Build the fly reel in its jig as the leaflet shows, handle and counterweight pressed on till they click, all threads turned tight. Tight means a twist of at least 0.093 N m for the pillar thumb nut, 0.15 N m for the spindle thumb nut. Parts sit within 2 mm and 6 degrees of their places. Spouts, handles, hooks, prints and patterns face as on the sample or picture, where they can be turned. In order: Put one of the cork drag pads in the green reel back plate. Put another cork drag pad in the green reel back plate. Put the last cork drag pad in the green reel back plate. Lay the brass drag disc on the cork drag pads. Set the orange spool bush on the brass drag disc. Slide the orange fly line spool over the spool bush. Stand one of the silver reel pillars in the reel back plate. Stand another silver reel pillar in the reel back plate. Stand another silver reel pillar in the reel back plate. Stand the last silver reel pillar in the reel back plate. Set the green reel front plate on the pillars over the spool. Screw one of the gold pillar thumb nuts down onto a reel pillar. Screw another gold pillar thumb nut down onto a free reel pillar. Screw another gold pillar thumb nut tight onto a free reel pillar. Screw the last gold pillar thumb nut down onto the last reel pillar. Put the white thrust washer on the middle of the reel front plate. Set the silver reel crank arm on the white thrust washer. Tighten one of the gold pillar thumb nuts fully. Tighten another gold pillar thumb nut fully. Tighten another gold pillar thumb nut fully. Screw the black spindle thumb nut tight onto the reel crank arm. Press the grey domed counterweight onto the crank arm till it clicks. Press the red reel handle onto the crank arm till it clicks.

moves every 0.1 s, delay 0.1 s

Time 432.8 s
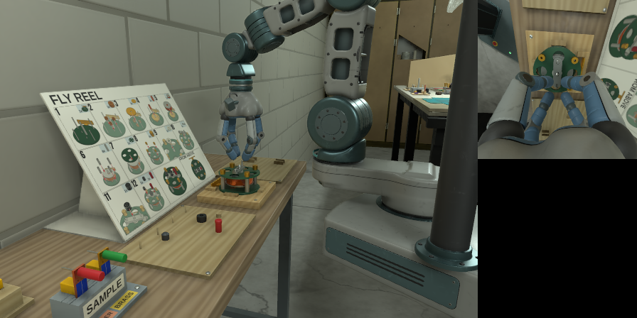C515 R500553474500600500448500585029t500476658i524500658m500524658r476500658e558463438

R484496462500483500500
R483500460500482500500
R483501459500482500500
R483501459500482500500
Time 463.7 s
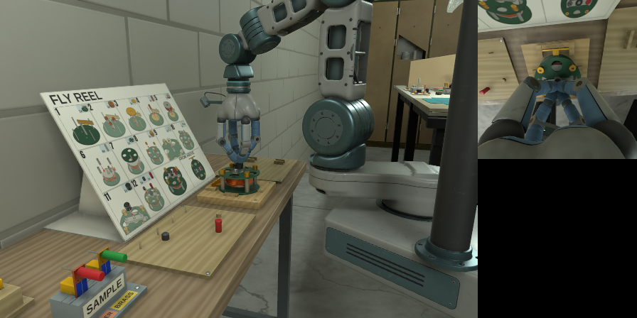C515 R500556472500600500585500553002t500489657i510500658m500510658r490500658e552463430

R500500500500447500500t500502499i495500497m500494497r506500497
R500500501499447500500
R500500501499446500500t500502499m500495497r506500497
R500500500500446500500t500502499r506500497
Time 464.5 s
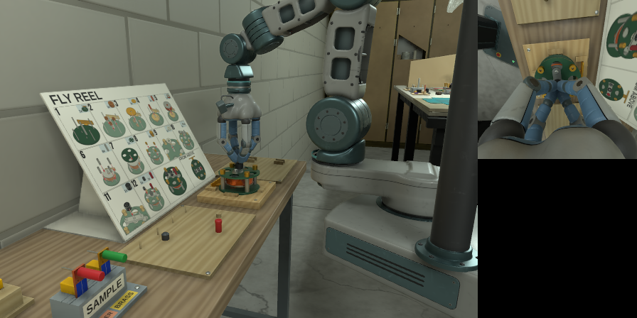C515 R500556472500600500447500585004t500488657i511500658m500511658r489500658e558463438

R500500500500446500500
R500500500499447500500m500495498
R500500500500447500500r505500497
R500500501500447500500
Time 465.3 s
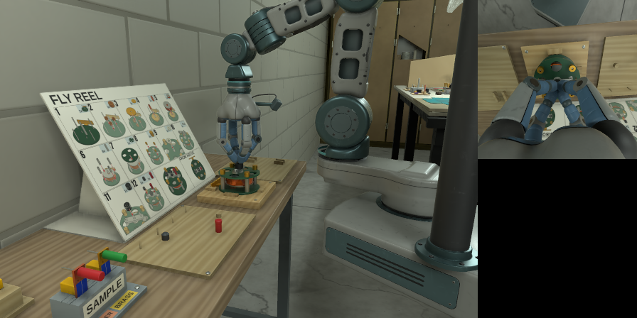C515 R500556472500600500416500446004t500488657i511500658m500511657r489500658e563463448

R500500500500447500500
R500500500500446500500
R500500500500446500500
R500500500500447500500
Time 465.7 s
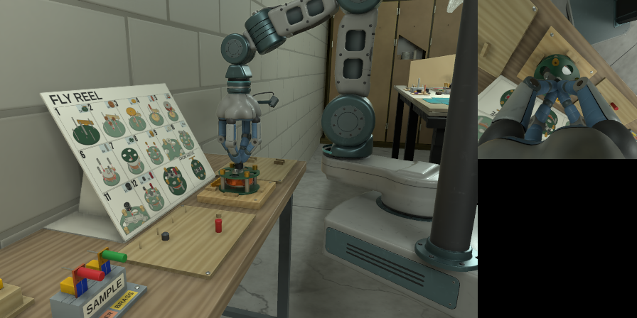C515 R500556472500600500479500402004t500488657i511500657m500511657r489500658e564463452

R500500500500447500500
R500500500500446500500m500496498
R501500500500447500500
R501500501500454500500r505500497
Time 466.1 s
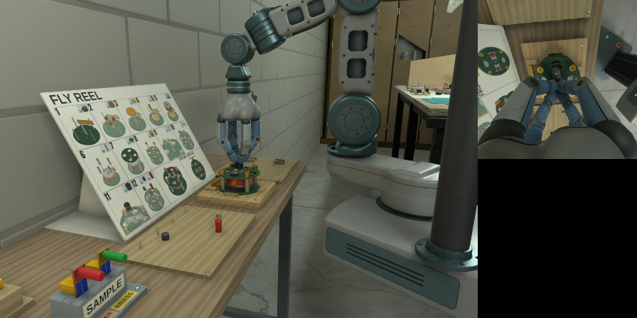C515 R500556472500600500554500416004t500488657i511500657m500511657r489500658e565463456

R500500500500464501500
R500503500500479500500
R500506500500492500500t500502499
R500505500
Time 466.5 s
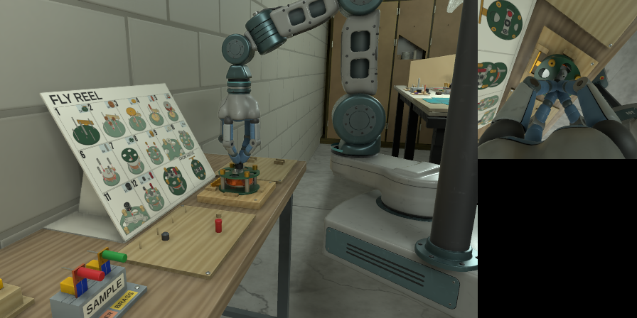C515 R500557472500600500585500447004t500488657i511500657m500511657r489500658e565463457

hold
Rt500505497i491500495m500491495r509500495
R500502500t500507496i487500493m500487493r513500493
R500502500500503500500t500507496r514500493
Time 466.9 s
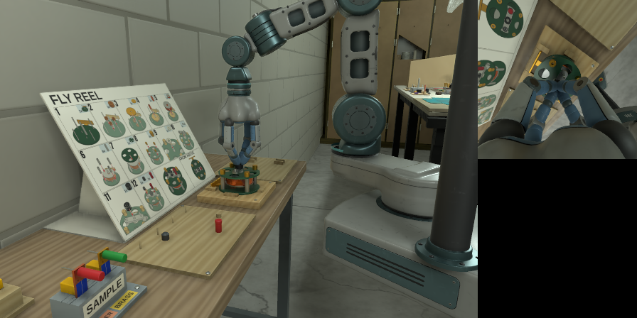C515 R500557472500600500585500447003t500489657i511500657m500511657r489500657e565463457

R500502500500513500500
R500502500500525500500e497500494
R500502500500538500500i487500493m500487494
R500502500500549500500
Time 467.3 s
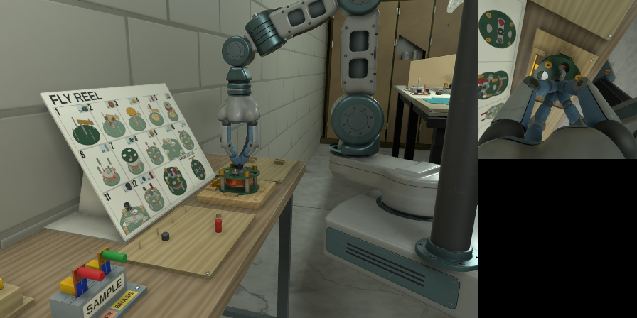C515 R500557472500600500563501423002t500489656i511500657m500510657r490500657e564463455

R500502500500554500500t500507497i486500493r514500493
R500502500499555499500
R500502500499555499500m500487493
R500503500500555499500
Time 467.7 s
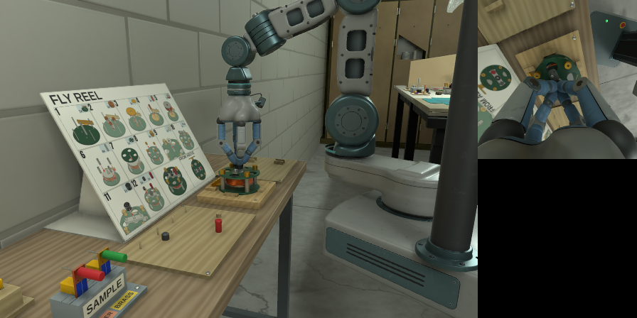C515 R500557472500600500491499400002t500489657i511500657m500510657r490500658e563463452

R501503500500555500500
R501503500500555500500
R501503500500555499500
R500503500500555499500
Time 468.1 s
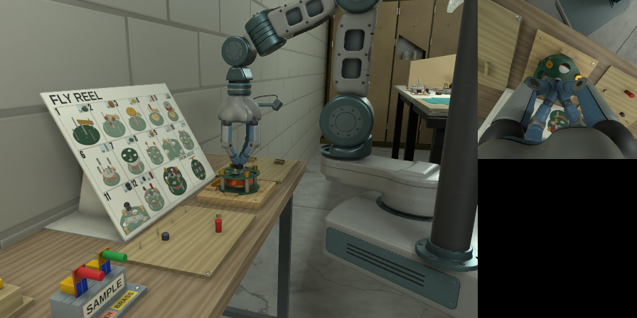C515 R500557472499600500423500436002t500489657i510500657m500510657r490500658e562463448

R501503500500555499500e493500486
R501503500500555500500
R501503500500555500500
R501503500499555500500
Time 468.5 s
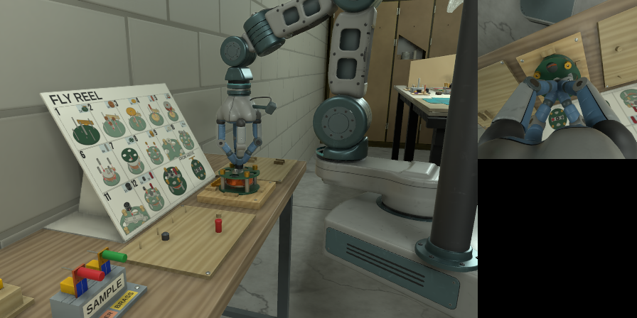C515 R500557472499600501400499509002t500489657i510500657m500510657r490500658e560463443

R500503500499555499500
R500503499500555499500
R500503499500555500500
R500503499500555500500
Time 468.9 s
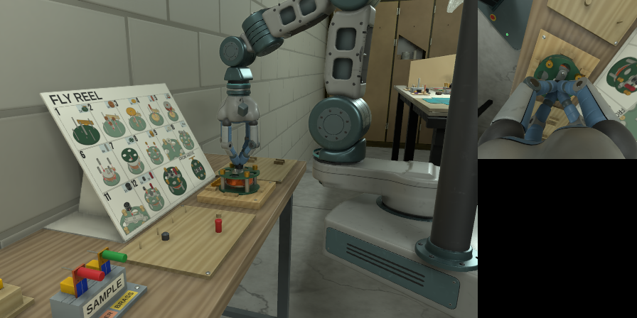C515 R500557472500600500437500577002t500489657i510500657m500510657r490500658e557463438

R500503500499555500500
R500503499500555500500
R500503499500555500500
R500503499500555500500
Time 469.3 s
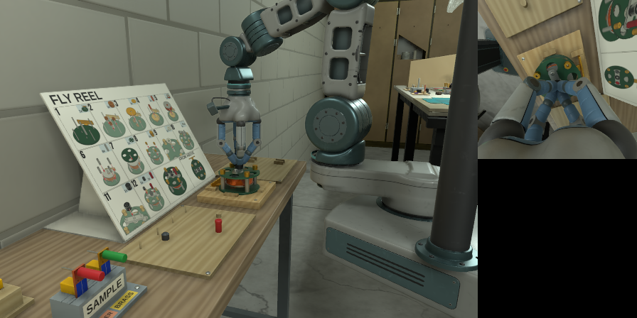C515 R500557472500600500510500599002t500489657i510500657m500510657r490500658e554463434

R500503500500554500500
R500503500500554500500
R500503500500555500500
R500503500500555500500
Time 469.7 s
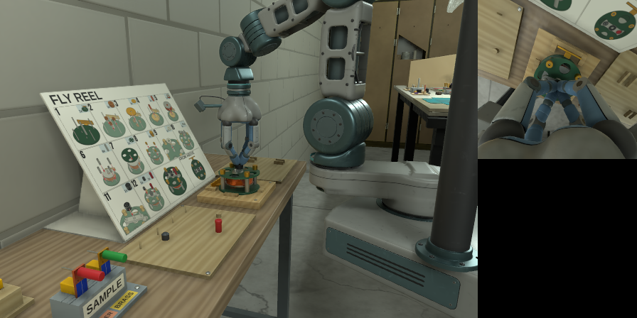C515 R500557472500600500577500563002t500489657i510500657m500510657r490500658e551463430

R500503500500555500500
R500503500500554500500
R500503500500547500500
R500503500500538500500
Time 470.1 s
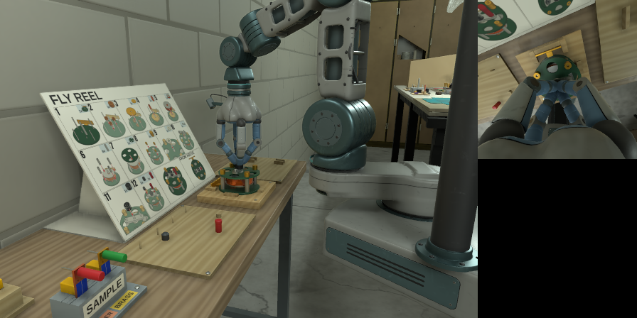C515 R500557472500600500600500494002t500489657i510500657m500510657r490500658e549463428

R500503500500523500500
hold
hold
hold
